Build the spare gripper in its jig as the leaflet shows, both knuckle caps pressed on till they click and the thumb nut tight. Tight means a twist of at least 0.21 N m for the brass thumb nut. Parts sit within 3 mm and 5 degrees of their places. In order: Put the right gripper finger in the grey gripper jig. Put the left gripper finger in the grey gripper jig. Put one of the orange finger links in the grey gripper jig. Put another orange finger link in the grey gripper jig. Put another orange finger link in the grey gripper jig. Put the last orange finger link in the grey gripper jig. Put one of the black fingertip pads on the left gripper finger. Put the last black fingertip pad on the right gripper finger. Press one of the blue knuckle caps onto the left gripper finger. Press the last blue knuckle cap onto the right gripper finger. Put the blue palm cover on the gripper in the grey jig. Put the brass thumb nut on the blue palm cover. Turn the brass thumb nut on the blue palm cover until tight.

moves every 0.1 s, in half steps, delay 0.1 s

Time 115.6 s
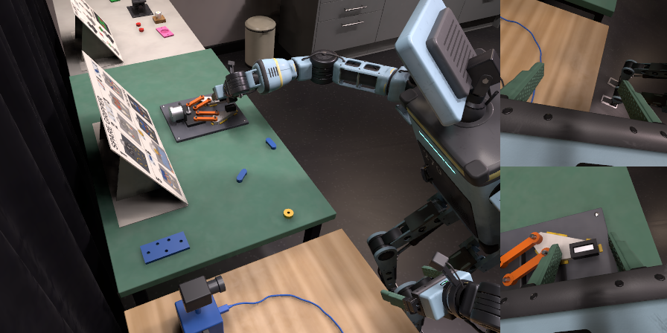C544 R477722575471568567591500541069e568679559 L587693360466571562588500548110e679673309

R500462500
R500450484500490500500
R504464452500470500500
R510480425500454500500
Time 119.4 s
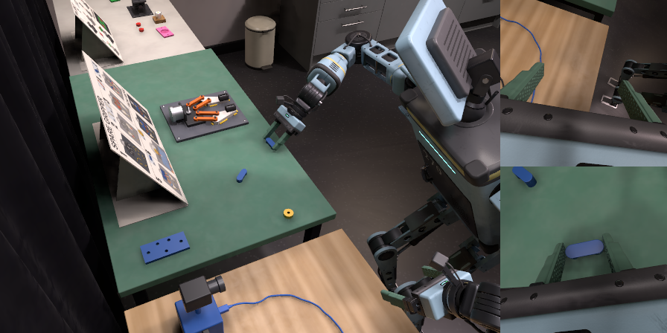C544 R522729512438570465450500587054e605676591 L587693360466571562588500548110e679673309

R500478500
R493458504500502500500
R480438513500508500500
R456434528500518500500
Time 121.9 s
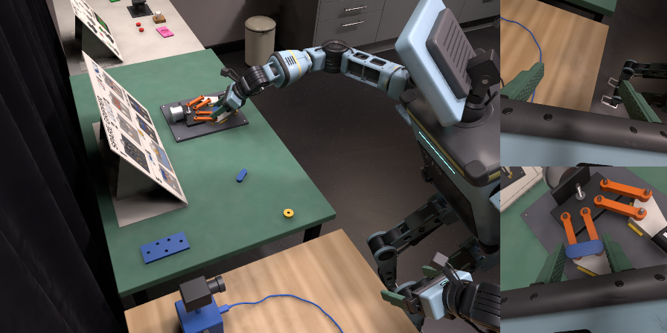C544 R471719544429570508511499599054e580676574 L587693360466571562588500548110e679674309

R500518500
R499510498
R499510498
hold
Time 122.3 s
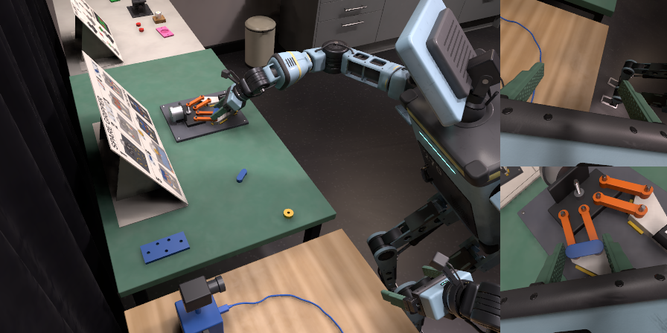C544 R471720544429570508511500599054e580677574 L588693360466571562588500548110e679674309

hold
R498502501500500500500
hold
hold
hold
R500500500
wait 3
R500500500500500500514
R500500500500500500510
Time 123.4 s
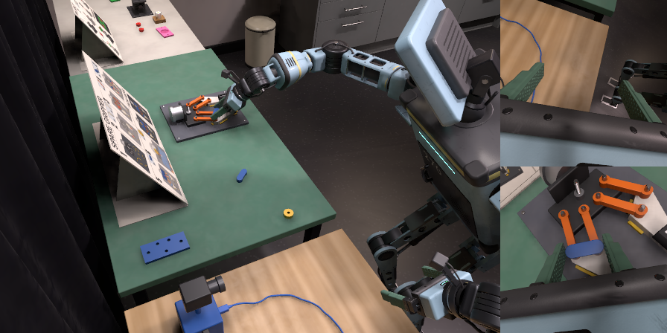C544 R471720544429570508511500599054e580677574 L587693360466571562588500548110e679674309

hold
hold
R500496500
R499480498
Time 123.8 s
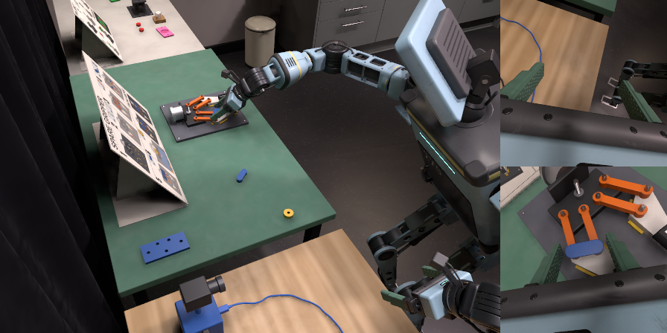C544 R471720544429570508511500599064e580677574 L587693360466571562588500548110e679674309

R501462493500496500500
R520454469502484499500
R543454441502472499500
R561462415499462498500
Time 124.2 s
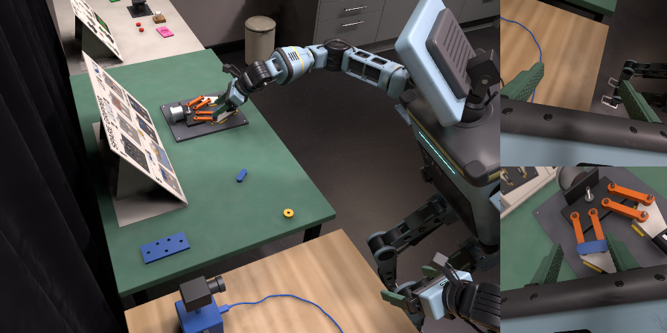C544 R474712540428570503503499600064e581675575 L587693360466571562588500548110e679674309

R573474400499454498500
R577486393500450500500e525490521
R578492391500448500500
R581500389499448498500
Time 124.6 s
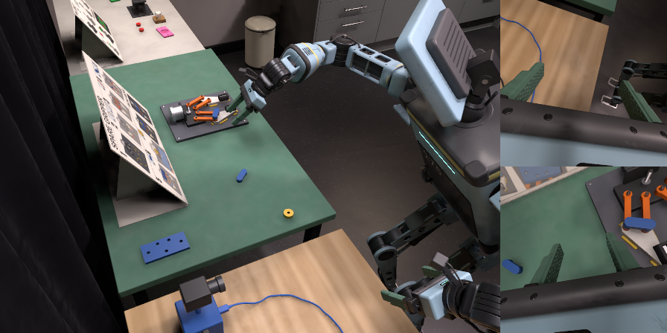C544 R490707518432570479469499595064e586673580 L587693360466571562588500548110e679674309

R583510392499450498500
R583516392499450498500
R581520396499450498500
R563522419499460498500e488502490
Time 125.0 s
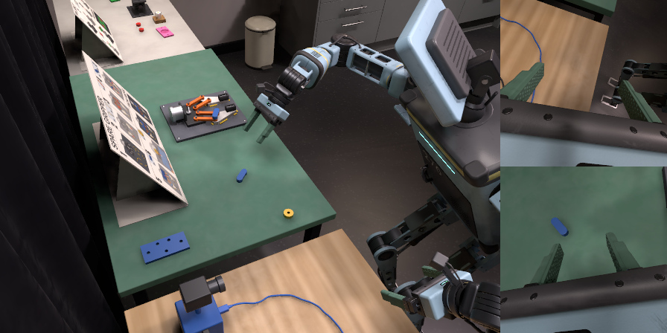C544 R508709495445571456436499577064e587674580 L587693360466571562588500548110e679674309

R541522449499474498500
R520512474
R507506492500496500500
hold
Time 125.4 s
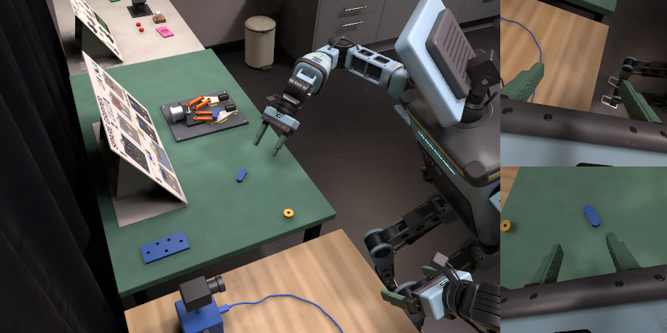C544 R516712485453571447425499566064e585675579 L587693360466571562588500548110e679674309

R500500500
B501500500
B508496500
B521489500
B534481500
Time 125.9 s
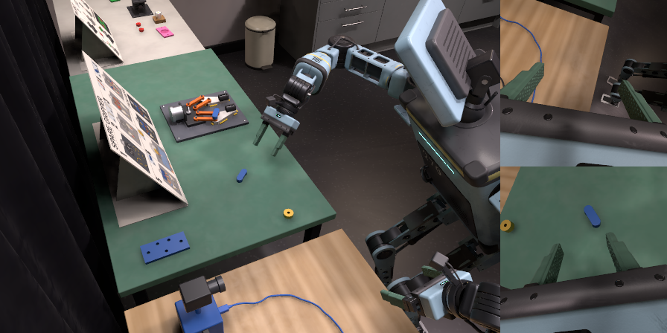C544 R515712485453571447424499566064e584675579 L587693360466571562588500548110e678674309

B544476500
B547474500
B545476500
B538480500
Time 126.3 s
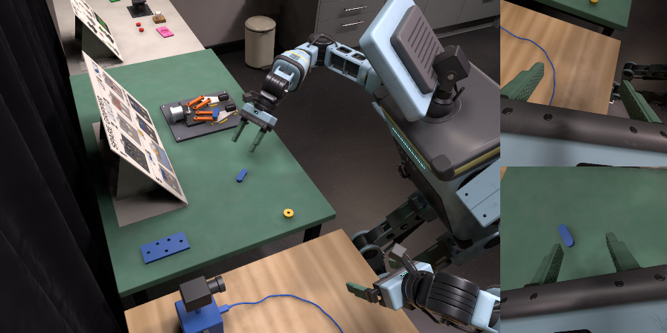C544 R495713491453571447425499566064e565675584 L567693365466571562588500548110e659674314

B526487500
B511494500
hold
hold
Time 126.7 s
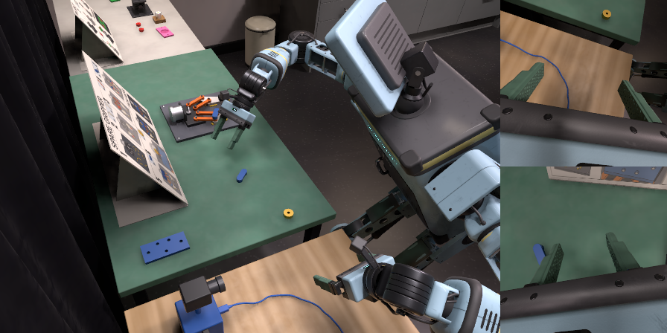C544 R481713494454571447424500566064e552675587 L553694369466571562588500548110e645674317

hold
hold
hold
hold
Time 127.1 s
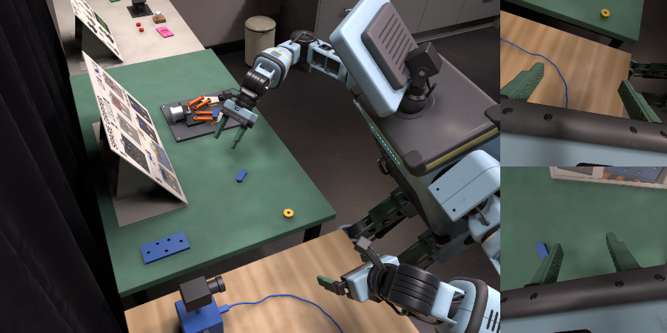C544 R483713494453571447424499566064e552675587 L554693368466571562588500548110e646674317

hold
hold
R519504476500488500470
R541510449500476500500
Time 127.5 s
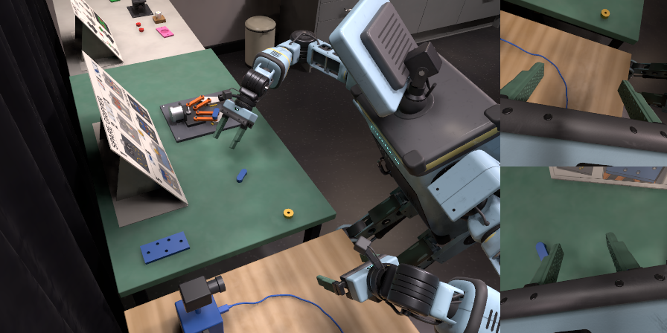C544 R483712494453571447424499566064e552675587 L554693368466571562588500548110e646674317

R557524429500468500500
R563536423502464499500
R553540438502468499500
R533532460500480500500
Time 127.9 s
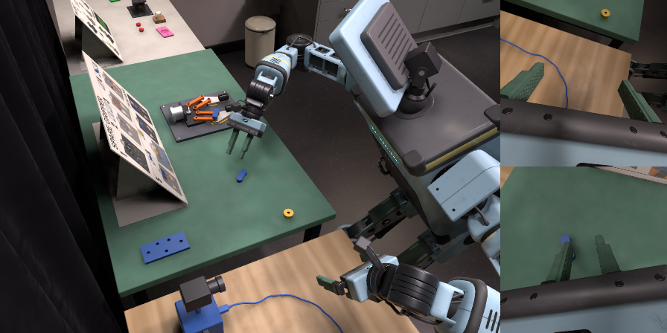C544 R494717480466571439412499547034e548677583 L554693368466571562588500548110e646674317

R517518482500490500500
R506506494
Re500494500
hold
